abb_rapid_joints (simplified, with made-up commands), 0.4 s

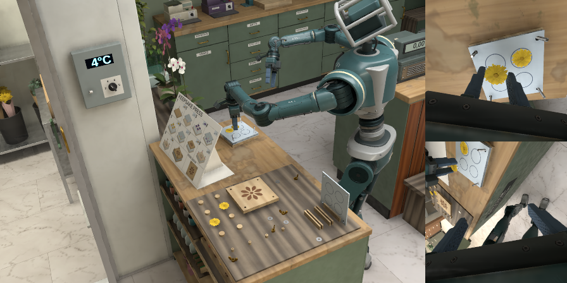R joints 93 34 -96 74 -54 73 -160, 526 -93 1069, -16 55 -82, 19 -80 -57, 110. L joints 70 25 -70 65 -111 92 75, 575 185 950, -1 0 -100, 63 -78 -1, 39. Torso joints 474. Base. Camera -447 1700 2034, 52 -67 -54, -82 -57 -9
T_ROB_R: MoveAbsJ [92.5,33.9,-96.0,74.3,-53.6,73.5,-159.8], v10, fine, tool0;
T_ROB_R: g_MoveTo 110.0;
T_ROB_L: MoveAbsJ [69.8,25.3,-70.1,64.6,-110.9,92.3,74.5], v10, fine, tool0;
T_ROB_L: g_MoveTo 39.1;
Set_torso [474.4];
Set_base [0.0,0.0,0.0];

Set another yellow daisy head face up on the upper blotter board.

T_ROB_L: MoveAbsJ [69.1,25.4,-70.3,64.2,-111.2,91.1,74.1], v30, fine, tool0;
T_ROB_L: g_MoveTo 36.4;
Set_base [0.0,-0.2,0.0];
